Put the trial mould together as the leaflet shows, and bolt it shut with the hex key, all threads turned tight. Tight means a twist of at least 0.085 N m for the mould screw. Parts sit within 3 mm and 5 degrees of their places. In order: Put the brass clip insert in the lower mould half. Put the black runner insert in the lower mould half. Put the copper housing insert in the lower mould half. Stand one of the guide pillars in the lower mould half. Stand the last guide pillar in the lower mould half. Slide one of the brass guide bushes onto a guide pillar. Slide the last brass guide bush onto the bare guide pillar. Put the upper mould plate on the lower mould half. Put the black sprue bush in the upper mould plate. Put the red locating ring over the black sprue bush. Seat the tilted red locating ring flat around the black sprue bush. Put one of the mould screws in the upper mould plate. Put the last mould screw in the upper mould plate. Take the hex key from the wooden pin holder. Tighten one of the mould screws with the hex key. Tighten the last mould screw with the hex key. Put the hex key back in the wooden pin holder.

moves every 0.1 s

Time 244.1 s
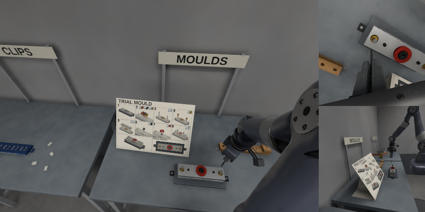C544 R576653330497600505421501438004e556530277

R549494520499514499500
R549498520499514499500
R548501520500514499500
R549502521501514500500
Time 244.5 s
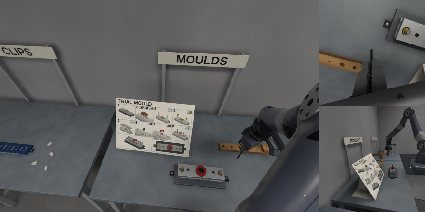C544 R597652339498600504410500456004e566535285

R549503521501514500500
R548505520500514499500
R548506520500514499500
R548508520500514500500
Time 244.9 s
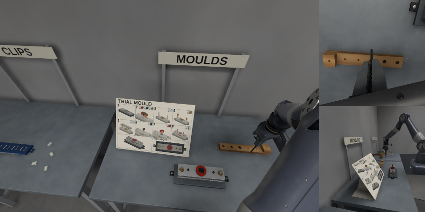C544 R619654348499600505403500476004e578544293

R547509519501514500500
R547511519501514499500
R546512519501514499500
R540514517500512500500
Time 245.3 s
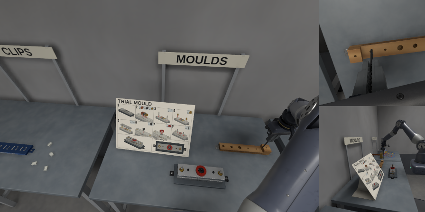C544 R639659356500600505400500497004e590557300

R534515514500510500500
R523514510501508499500
R512510505501505499500
R504505501
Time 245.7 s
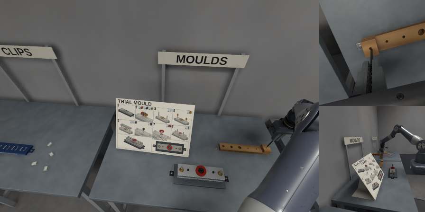C544 R650665361501600506400500509004e597567304

R501503500500501500500
hold
R499500499
hold
hold
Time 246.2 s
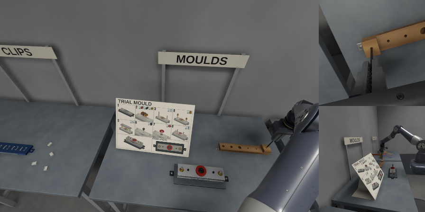C544 R650666361501600506401500510004e597568305

hold
hold
R499498499
hold
hold
R499499499
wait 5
R500503499
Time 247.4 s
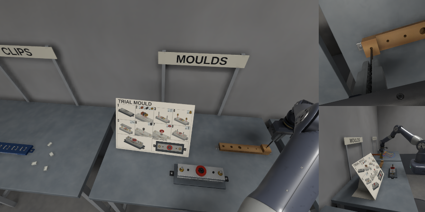C544 R650666361501600506401500510004e597568305

R500508500
R500510500499500500500
R500508500
R500504499
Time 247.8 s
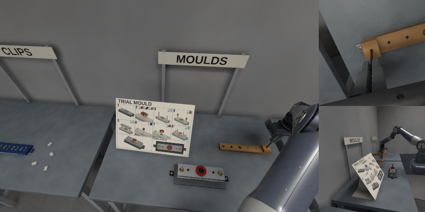C544 R650670361501600504400500510004e598570306

hold
hold
hold
R499506499
R499513499
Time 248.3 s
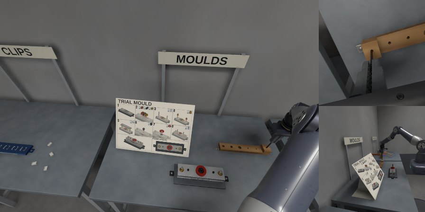C544 R651671361501600505401500510004e598571306

R499516499
R500514499500500500530
R500508499
hold
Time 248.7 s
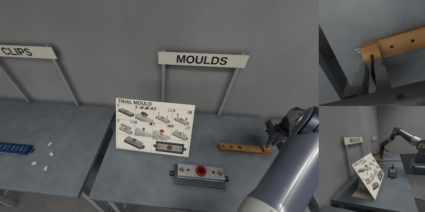C544 R651677361501600504401500510018e599574307

R499499499
hold
hold
R499497500
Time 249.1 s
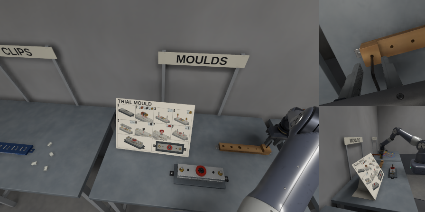C544 R650677361501600504401500510034e599574307

R500489500
R499478499501500500526
R498467496
R495460493
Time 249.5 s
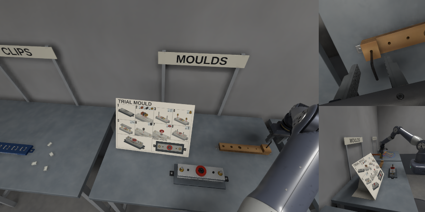C544 R650669361501600505401500510048e598569305

R488457486
R483457481
R482466479
R486479483
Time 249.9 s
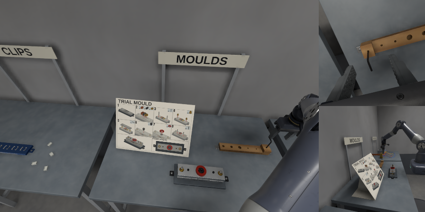C544 R644652354501600506401501510060e591555298

R492491491
R497497497
hold
hold
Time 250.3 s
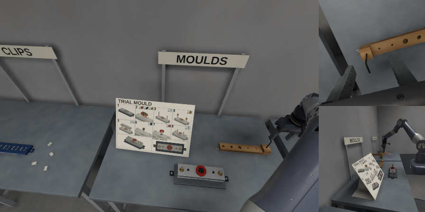C544 R642650352501600505401500510060e589552296

hold
hold
hold
hold
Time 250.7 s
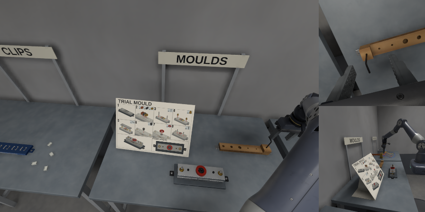C544 R642650352501600505401500510060e589552296

hold
hold
hold
hold
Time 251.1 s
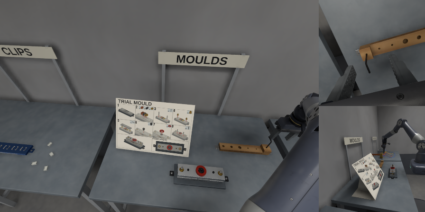C544 R642650352501600505401500510060e589552296

done
